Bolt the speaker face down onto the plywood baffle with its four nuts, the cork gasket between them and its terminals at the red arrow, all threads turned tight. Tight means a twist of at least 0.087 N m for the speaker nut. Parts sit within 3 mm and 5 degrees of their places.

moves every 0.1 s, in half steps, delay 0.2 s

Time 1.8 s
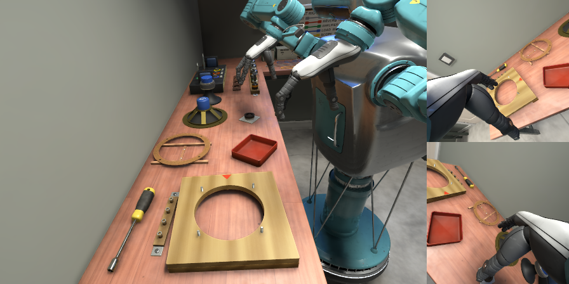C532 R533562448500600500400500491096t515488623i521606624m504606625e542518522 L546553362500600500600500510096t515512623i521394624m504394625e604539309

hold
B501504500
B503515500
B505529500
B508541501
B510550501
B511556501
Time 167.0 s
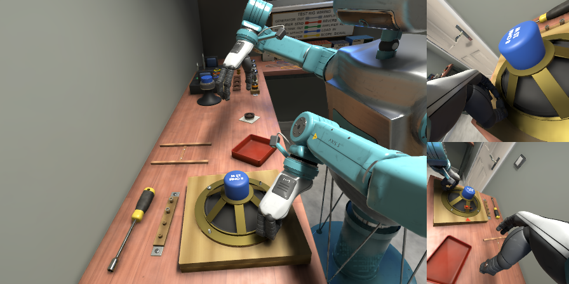C532 R514560418500600500423500436081t515499624i521594626m504595626e543539501 L523607329500600500569500572000t518465606i519443608m507456574e558544279

Lt497496498i503505498
Lt497496499i503505498
Lt496495499i502506498
Li502506498
Lt498495498
Lt498499499i502501499
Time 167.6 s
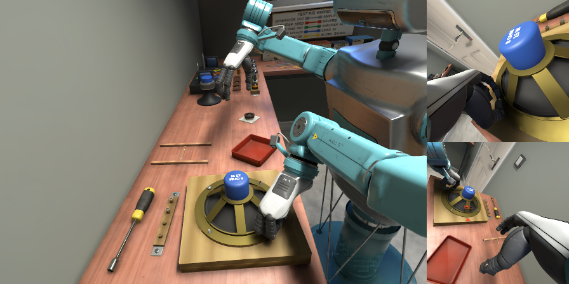C532 R514560418500600500423500436081t515499624i521594626m504595626e543539501 L523607329500600500569500572000t514464607i523444609m507456574e558544278

Lt496501499i502499499
Lt495503500i503497500
Lt498503500i502496500
Lt503503500i498495501
Lt509503500i494494501
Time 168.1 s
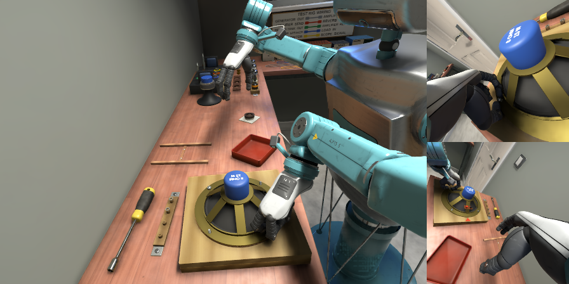C532 R514560417500600500423500436081t515499624i521594626m504595626e543539501 L523607329500600500569500572000t509463606i526445607m507456574e558544278

Lt510503500i491496501
Lt508501500i494499500
Lt503498499i497503499
Lt501496499i500506499
Lt500494499i501507499
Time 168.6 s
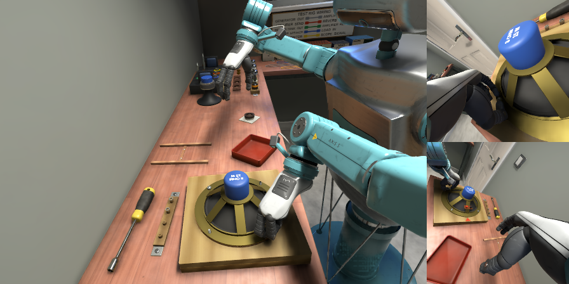C532 R514560418500600500423500436081t515499624i521594626m504595626e543539501 L523607330500600500569500572005t518467606i519438608m507456574e558544279

Lt499496500i501506499
Lt498496499
hold
Lt497496499i502505498
Lt497496499i503505498
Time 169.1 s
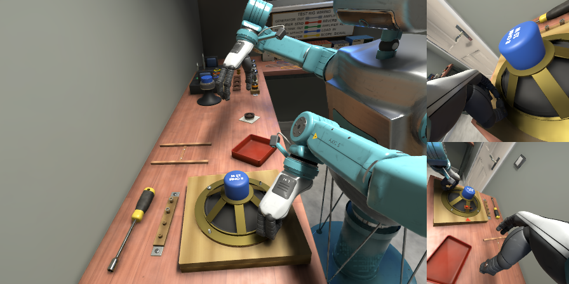C532 R514560418500600500423500436081t515499624i521594626m504595626e543539501 L523607329500600500569500572000t518464606i519443609m507456574e558544278

Lt496495499i503505498
Lt497495498i503506497
Lt498495498
Lt499495498
Lt497500500i502500500
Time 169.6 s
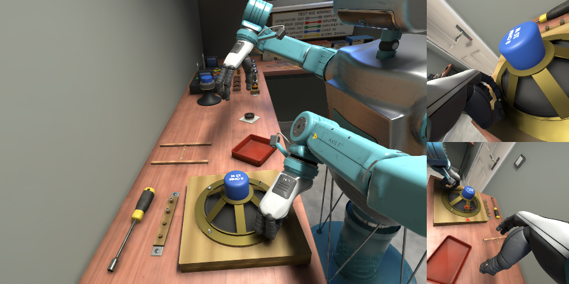C532 R514560418500600500423500436081t515499624i521594626m504595626e543539501 L523607330500600500569500572000t513463606i523444609m507456574e558544278

Lt495502500i503498500
Lt496503500i503497500
Lt501503500i500495500
Lt506503500i495495501
Lt510503500i492495501
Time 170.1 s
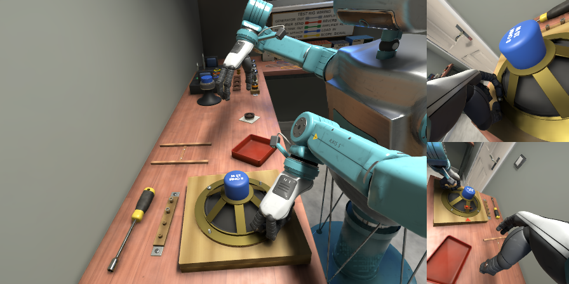C532 R514560417500600500423500436081t515499624i521594626m504595626e543539501 L523607329500600500569500572000t509464606i527444608m507456574e558544278

Lt508502500i492498500
L500498500t505500499i496501499
Lt501497499i499505499
Lt500494499i501508499
Lt499495499
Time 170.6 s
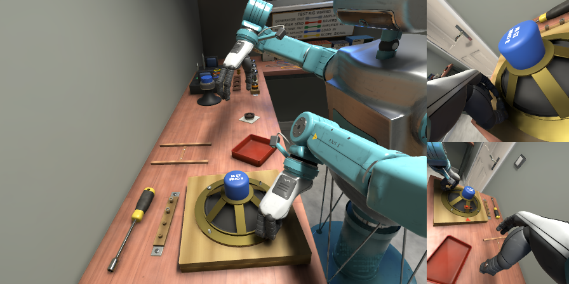C532 R514560418500600500423500436081t515499624i521594626m504595626e543539501 L523607330500600500569500572005t519467606i518439608m507456574e558544279

Li501504499
Lt498497499i501504498
Li502504498
Lt497496499i503504498
Lt497496499i503505498
Lt496495498i502505498
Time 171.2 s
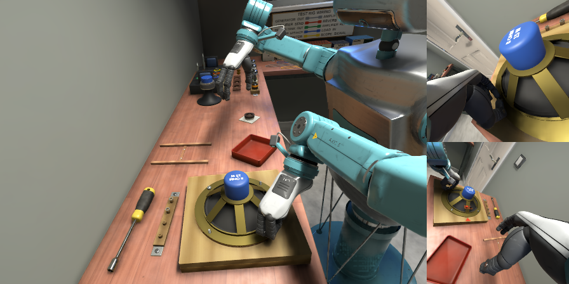C532 R514560418500600500423500436081t515499624i521594626m504595626e543539501 L523607329500600500569500572000t517464606i519443608m507456574e558544278

Li501505498
Li501505498
Lt497499500i502501500
Lt496502500i503499500
Lt495503500i503497500
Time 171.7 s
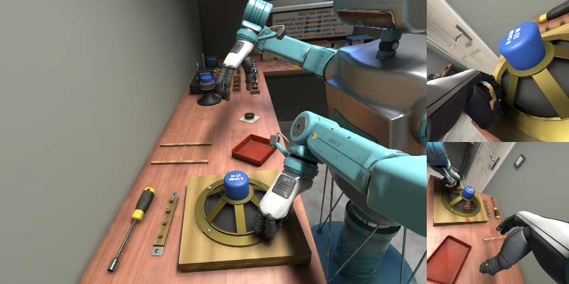C532 R514560418500600500423500436081t515499624i521594626m504595626e543539501 L523607330500600500569500572000t512463606i524445608m507456574e558544279

L500500500t499503500i501496500
Lt504503500i497495500
Lt509503500i493495501
Lt510502500i492497500
Lt507500500i495500500
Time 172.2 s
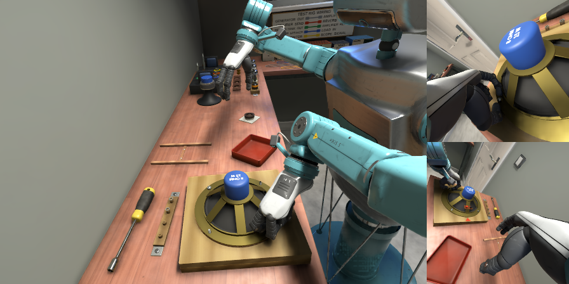C532 R514560418500600500423500436081t515499624i521594626m504595626e543539501 L523607329500600500569500572002t510466606i526441608m507456574e558544278

Lt503498499i498504499
Lt500495499i500507499
Lt500494499i501507499
Lt499496499
Lt499497499
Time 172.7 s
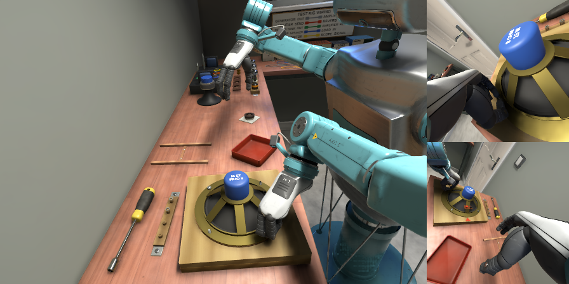C532 R514560418500600500423500436081t515499624i521594626m504595626e543539501 L523607329500600500569500572001t519465605i519442607m507456574e558544278

Lt497497499i501504498
Lt497496499i502504498
Lt497496499i503504498
Lt497496498i503505498
Lt497495498
Li501505498
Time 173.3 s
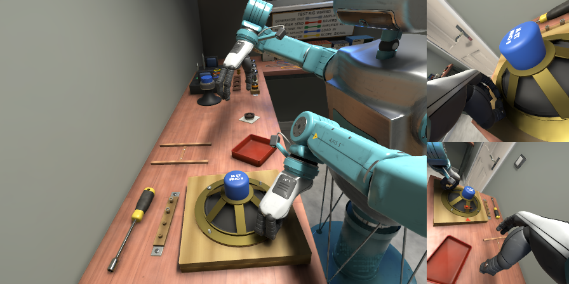C532 R514560418500600500423500436081t515499624i521594626m504595626e543539501 L523607329500600500569500572000t516463606i521444608m507456574e558544278

hold
Lt499498499i501503499
Lt496501500i502499500
Lt495503500i503497500
Lt497503500i501496500
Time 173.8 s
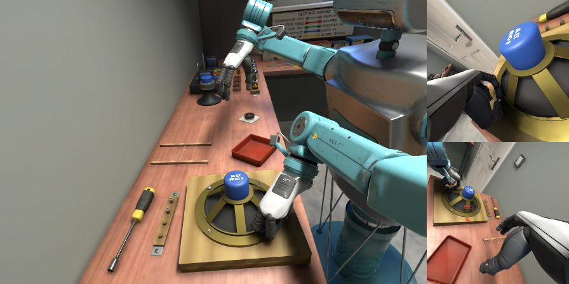C532 R514560418500600500423500436081t515499624i521594626m504595626e543539501 L523607329500600500569500572000t512463606i525445608m507456574e558544278

Lt502503500i498495501
Lt507503500i494495501
Lt509502500i492496500
Lt499500500i501500500
Lt500501501i499499500
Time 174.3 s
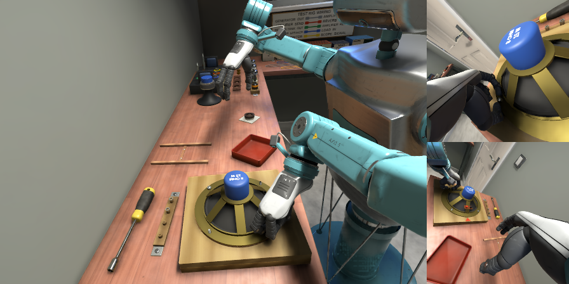C532 R514560418500600500423500436081t515499624i521594626m504595626e543539501 L523607329500600500569500572003t511466606i524440608m507456574e558544278

Lt502502500i497498499m499501501
hold
L500488500500504500500t503502500
L500470500500510500500
L500444500500518500500
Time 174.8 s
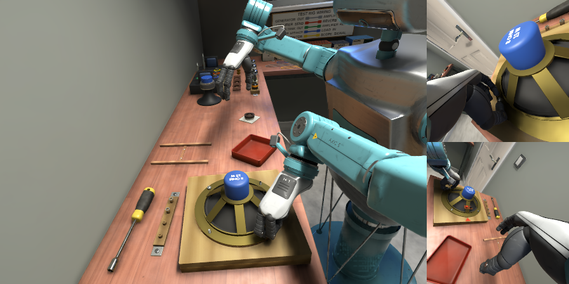C532 R514560418500600500423500436081t515499624i521594626m504595626e543539501 L523607329500600500569500572006t516468606i519437608m506457574e558544278

L500418500500528500500
L494404502500536500500e547456478
L484404505500538500500
L467418511500538500500
L447440518500540500500
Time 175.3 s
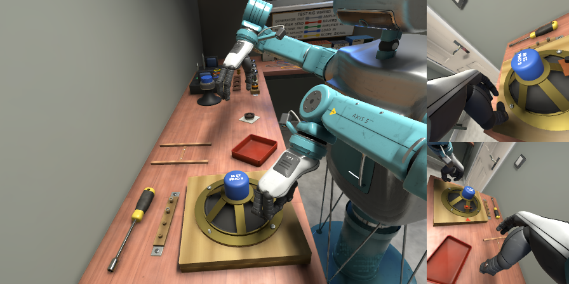C532 R514560418500600500423500436081t515499624i521594626m504595626e543539501 L523591330500600500582500557008t517469607i518437607m506457575e566537274

L426464526500540500500
L406482531500540500500
L394496536500540500500e458502533
L391500538500540502500
L391502538500540502500
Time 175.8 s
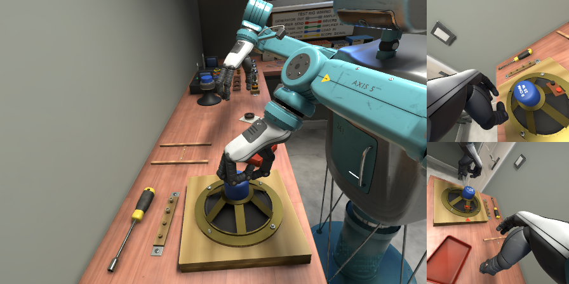C532 R514560418500600500423500436081t515499624i521594626m504595626e543539501 L507576335500600500597499525008t517469607i518437607m506457575e565534276

L391502538500540502500
L389506539500540502500
L391508538500540502500
L400520534500540502500e449524566
L418536528500540502500
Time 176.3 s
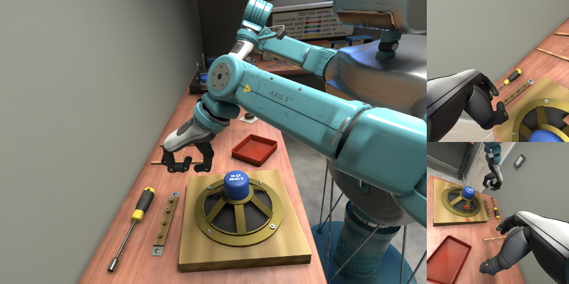C532 R514560418500600500423500436081t515499624i521594626m504595626e543539500 L479576345501600500599499489008t517469607i518437607m506457575e552537288

L443560520500540502500
L469586512500540500500
L488600505500534500500
L498604500500524502500
L500590500500514502500e500546494
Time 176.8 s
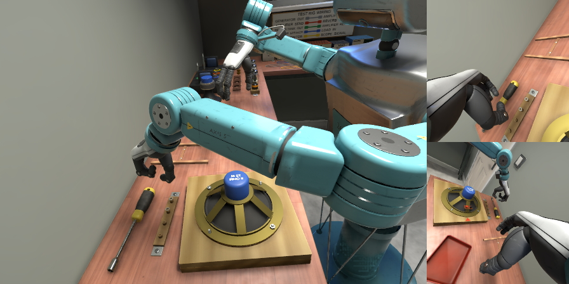C532 R514560418500600500423500436081t515499624i521594626m504595626e543539501 L460588351501600500589499454008t517469607i518437607m506457575e541547301

L500568500e500530498
L500540500500502500500e500516500
hold
hold
L500500500
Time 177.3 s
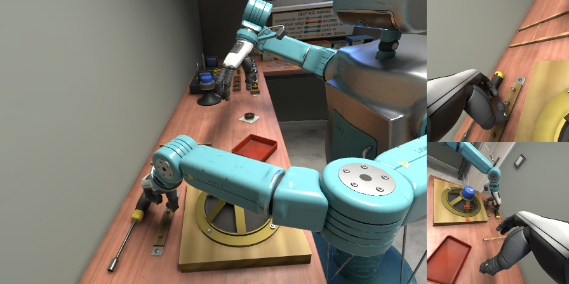C532 R514560418500600500423500436081t515499624i521594626m504595626e543539501 L460608351500600500582500443008t517469607i518437607m506457575e541558300

hold
L500502500
L502512502
L502522504
L502526504
L502524502
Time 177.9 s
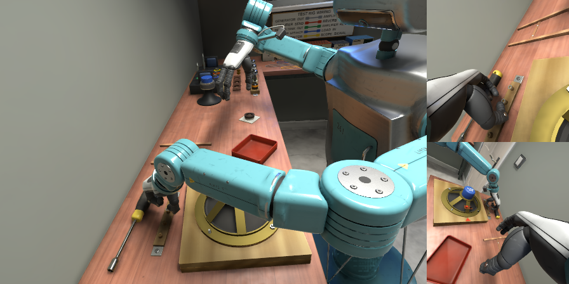C532 R514560418500600500423500436081t515499624i521594626m504595626e543539501 L460610352500600500582500443008t517469607i518437607m506457575e541559300

L500516500
L500506500
hold
hold
hold
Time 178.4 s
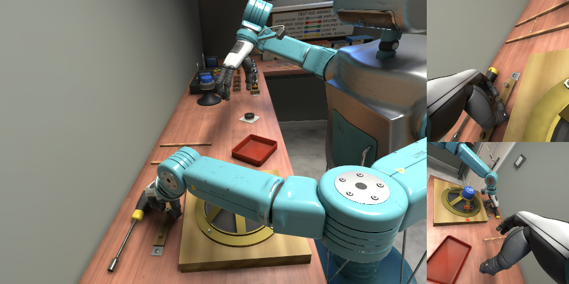C532 R514560418500600500423500436081t515499624i521594626m504595626e543539501 L460614352500600500582500443008t517469607i518437607m506457575e541561301

Lt500495500i500504501
hold
Li500505500
Li500506500
Lt500499500i501506500
Lt500503499i500501499
Lt501500498i501502497m500500498
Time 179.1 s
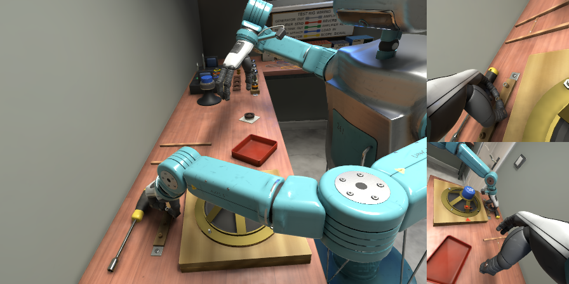C532 R514560418500600500423500436081t515499624i521594626m504595626e543539501 L460614352500600500582500443001t517465607i518441608m506457574e541561301

Li500501498m501500497
L500492500t500498499i500503499
L500480500m500500497
L502462498m500500497
L508444493t500498500m500500497
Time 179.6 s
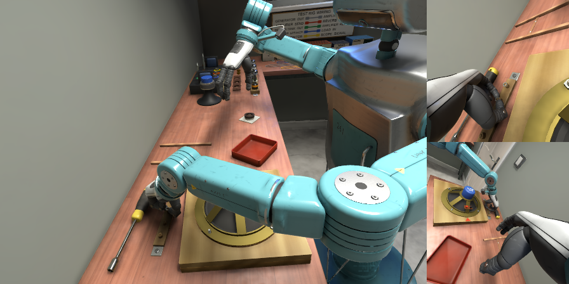C532 R514560418500600500423500436081t515499624i521594626m504595626e543539501 L460614352500600500582500443000t518466605i519443607m507457572e541561301

L517440485500506500500i500503499m500500497
L528446476500516500500
L540462467500526500500t500497499m500499498
L547478460500532500500e527494454
L553490454500536498500
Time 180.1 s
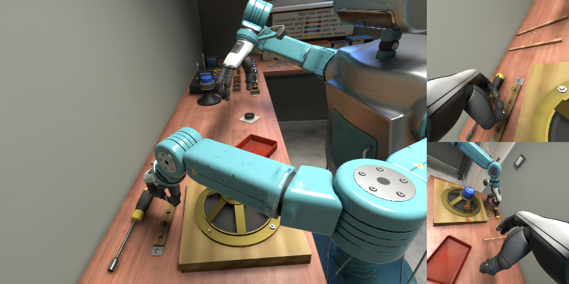C532 R514560418500600500423500436081t515499624i521594626m504595626e543539501 L464601349500600500580500439000t518466606i519444608m507457567e543556296

L557496452500536498500
L560502449500536498500
L560502449500536498500
L553506456500534498500
L540512467500528500500
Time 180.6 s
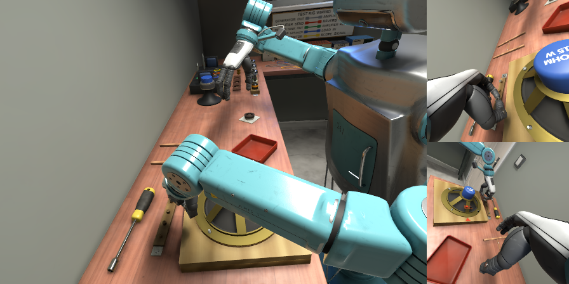C532 R514560418500600500423500436081t515499624i521594626m504595626e543539501 L478598337500600500557500418000t517465606i519444608m507456566e552557283

L526520478500518500500
L515524487
L506520494500502498500
hold
L500502502
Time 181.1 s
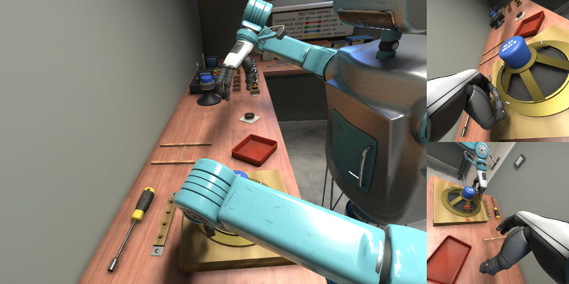C532 R514560418500600500423500436081t515499624i521594626m504595626e543539501 L487601329499600500539500408000t517465606i519444608m507456566e558561277

hold
L500500500
L500502500
L502508502
L504516504
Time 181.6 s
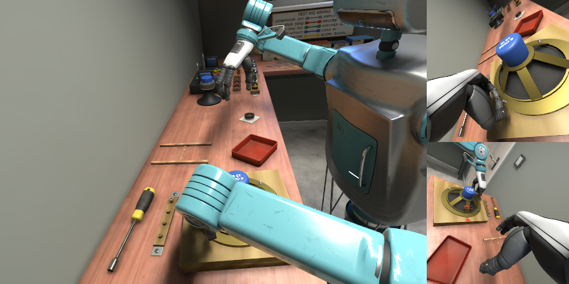C532 R514560418500600500423500436081t515499624i521594626m504595626e543539501 L487603329500600500539500408000t517465606i519444608m507456566e558561277

L504518502
L502516500
L500514500e502498498
L500510500
L500506500
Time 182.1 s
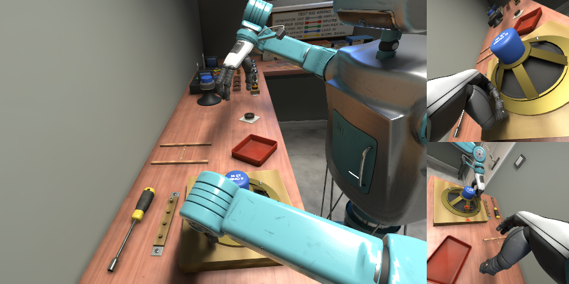C532 R514560418500600500423500436081t515499624i521594626m504595626e543539501 L488606330500600500539500408000t517465606i519444608m507456566e559563277

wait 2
Lt500498499
Lt500499500i500501500
Lt500501500i500499500
Lt500501500i500498500
Lt500502500i500498500
Lt500503500i499497500
Lt500503500i499497500
Li499497501
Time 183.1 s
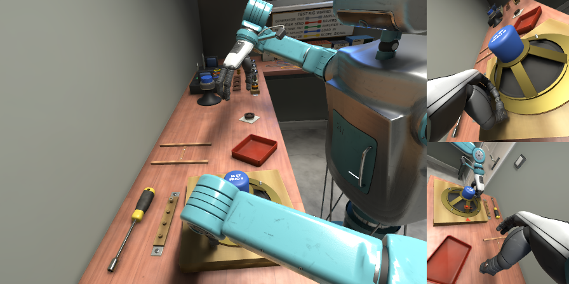C532 R514560418500600500423500436081t515499624i521594626m504595626e543539501 L488607330500600500539500408003t517467606i519443607m507456566e559562276

L500500500500498500500t500502500
L500500500500486500500t500501500i499498501
L500500498500472500500t500499500
L500498496500464500500t500498500
L500498498500462500500t500498500
L500498498500462500500
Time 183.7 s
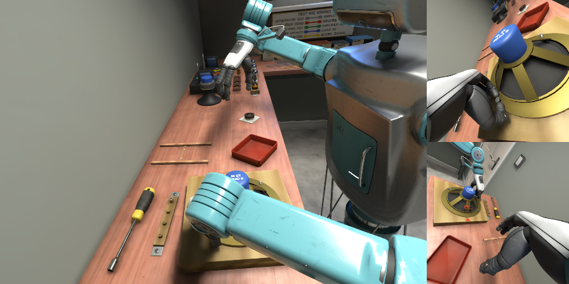C532 R514560418500600500423500436081t515499624i521594626m504595626e543539501 L488607330500600500548500412007t517470606i518440608m507456566e560562275

L500498498500466502500t500499500i500499500m500500501
L502498498500478502500m500501504
Lm500500506
L500500500m500500506
hold
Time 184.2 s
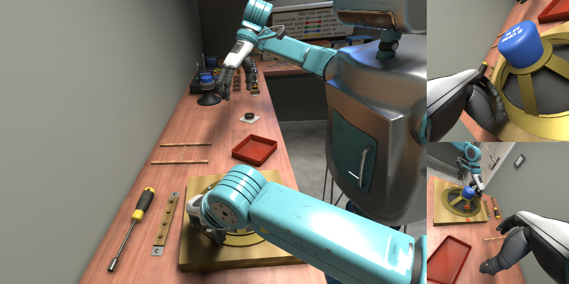C532 R514560418500600500423500436081t515499624i521594626m504595626e543539501 L488607329499600500572500430006t517468606i518438608m507456568e564560272

hold
Lt500495500i500505500m500500501
hold
Li501505500
Lt500502500i500501499
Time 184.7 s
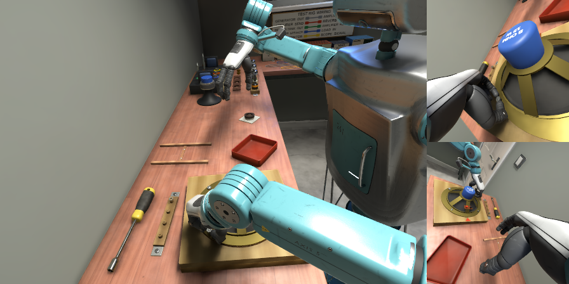C532 R514560418500600500423500436081t515499624i521594626m504595626e543539501 L488607329499600500572500430002t517466606i518440608m507456574e564560272

Lt501500499i501503498m500500498
Lt501499498m500500497
Lm500500497
Lm500500497
Lt500499500m500500497
hold
Li500502499
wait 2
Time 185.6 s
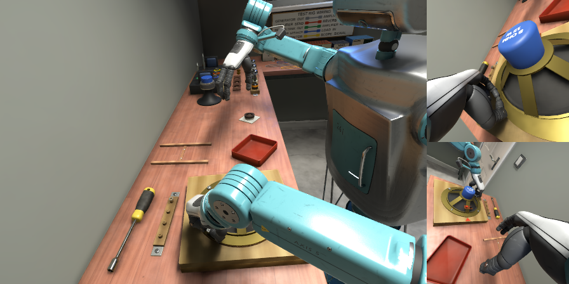C532 R514560418500600500423500436081t515499624i521594626m504595626e543539501 L488607329499600500572500430001t518465606i519442608m507456568e564560272

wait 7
Lt500499499i500500499m500500501
Lt500502500i500496500m500500503
Li500495500
Lt501502500m500500503
Li499499500m500500502
Lm500500502
Lt501500500m500499502
Lt500499500i500503500
L500500500500500498500t500496499i501506499
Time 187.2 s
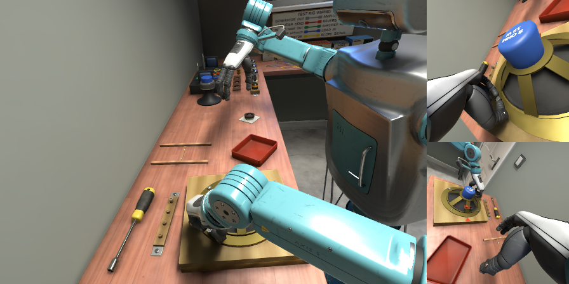C532 R514560418500600500423500436081t515499624i521594626m504595626e543539501 L488607329499600500572500430005t519467606i518438608m507456573e564560272

Lt500494499i501508499m500500501
Lt499495499
Lm500500501
Lt498497499i502504498
Lt497497499
Lt497496499i503504498
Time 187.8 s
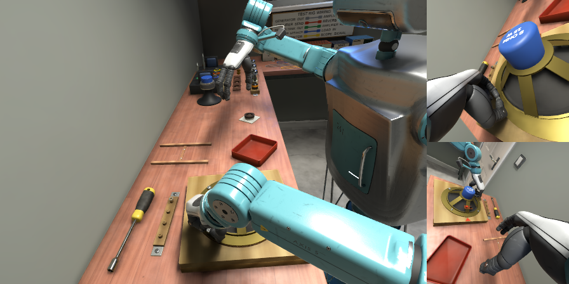C532 R514560418500600500423500436081t515499624i521594626m504595626e543539501 L488607329500600500572500430000t518464606i518442608m507456575e564560272

Lt497496499i503505498m500500501
Lt497495499
Lt497495499i502505498
hold
Lt496500500i502500500
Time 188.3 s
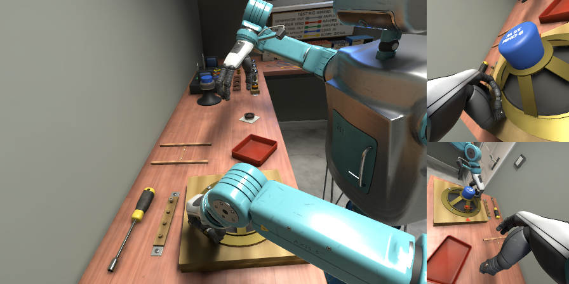C532 R514560418500600500423500436081t515499624i521594626m504595626e543539501 L488607329500600500572500430000t514463606i523444608m507456576e564560272

Lt495503500i503497500
Li503496500
Lt500503500i500496500
Lt506503500i496495501
Lt510503500i492495501
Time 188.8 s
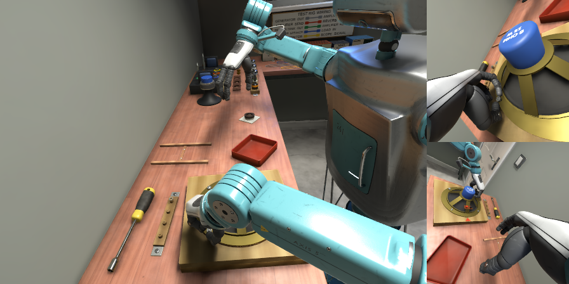C532 R514560418500600500423500436081t515499624i521594626m504595626e543539501 L488607329500600500572500431000t508464606i527443607m507456576e564560272

Lt510503500i492497500
Lt506500500i495501500
Lt502498499i498505499
Lt500495499i500507499
Lt499495499i501507498
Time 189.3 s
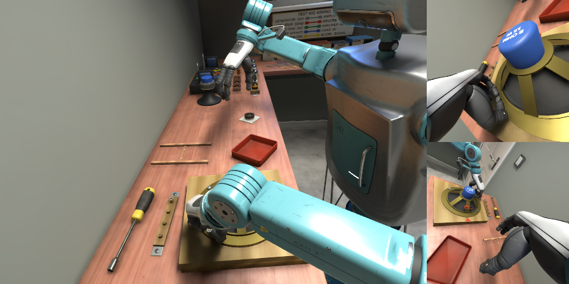C532 R514560418500600500423500436081t515499624i521594626m504595626e543539501 L488607329500600500572500430005t519467606i519438608m507456576e564560272

hold
Lt498497499
Li502504499
Lt497496499i503504499
Lt496496499i503504498
Lt496495499i503505498
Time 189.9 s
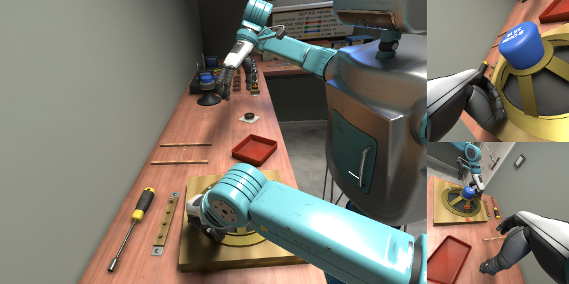C532 R514560418500600500423500436081t515499624i521594626m504595626e543539501 L488607329500600500572500430000t518464605i519443608m507456576e564560272

Lt497495499
Lt498495499
Lt497499500i502501500
Lt496502500i503498500
Lt495503500i504497500
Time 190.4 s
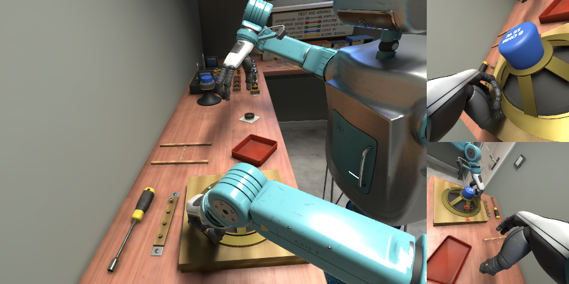C532 R514560418500600500423500436081t515499624i521594626m504595626e543539501 L488607329500600500572500430000t512462606i524445608m507456576e564560272

Lt498503500i502496500
Lt504503500i498495500
Lt508503500i493495500
Lt510503500i491496500
Lt507501500i493499500
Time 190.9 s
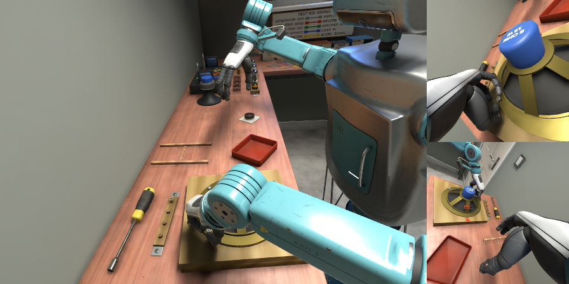C532 R514560418500600500423500436081t515499624i521594626m504595626e543539501 L488607329500600500572500431001t509465605i527441607m507456576e564560272

Lt504499500i497503500
Lt501496499i500507499
Lt500494499i501508499
Lt499495499
hold
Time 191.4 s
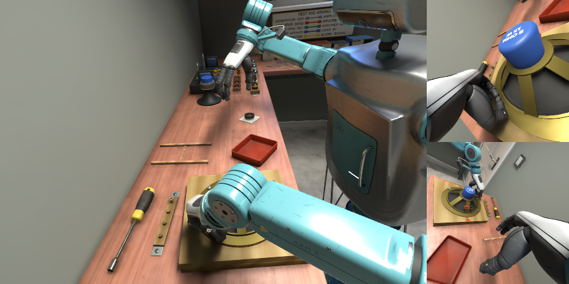C532 R514560418500600500423500436081t515499624i521594626m504595626e543539501 L488607329500600500572500430002t519466605i518441607m507456576e564560272

Lt498497499i502504498
Lt497497499
Lt496496499i503504498
Lt496496499i503504498
Lt497495499i503505499
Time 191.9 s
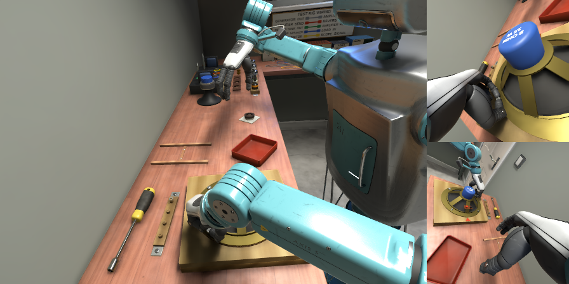C532 R514560418500600500423500436081t515499624i521594626m504595626e543539501 L488607329500600500572500430000t516464606i520443608m507456576e564560272

Lt498495499
hold
Lt496501500i502499500
Lt495503500i504497500
Li503496500
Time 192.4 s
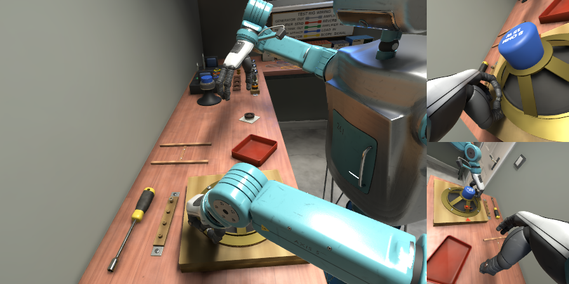C532 R514560418500600500423500436081t515499624i521594626m504595626e543539501 L488607329500600500572500430000t512462606i525446608m507456576e564560272

Lt501503500i500495500
Lt507503500i495495500
Lt510503500i491496500
Lt509502500
Lt505500500i496501500
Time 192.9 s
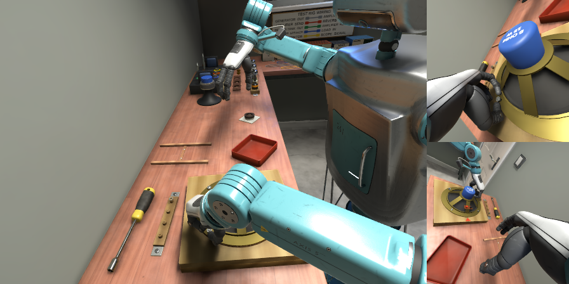C532 R514560418500600500423500436081t515499624i521594626m504595626e543539501 L488607329500600500572500430003t512466606i524439608m507456576e564560272

Lt502497499i499505499
Lt500495499i500507499
Lt499495499i501506499
hold
Lt498497499
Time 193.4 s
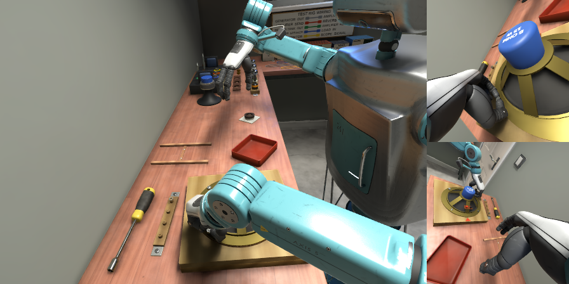C532 R514560418500600500423500436081t515499624i521594626m504595626e543539501 L488607329500600500572500430000t519464605i518443607m507456576e564560272

L500502500t498497499i502504498
Lt497497499i503504498
Lt496496499
Li502505499
Lt497495499i502505499
hold
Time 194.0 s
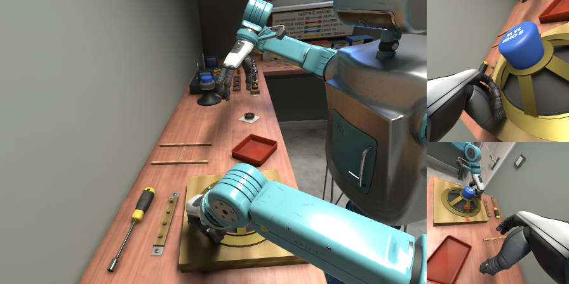C532 R514560418500600500423500436081t515499624i521594626m504595626e543539501 L488607329500600500572500430000t515463606i522444608m507456576e564560272

Lt497500500i502500500
Lt496502500i503497500
Lt496503500i504496500
Lt499503500i501495500
Lt504503500i497494500
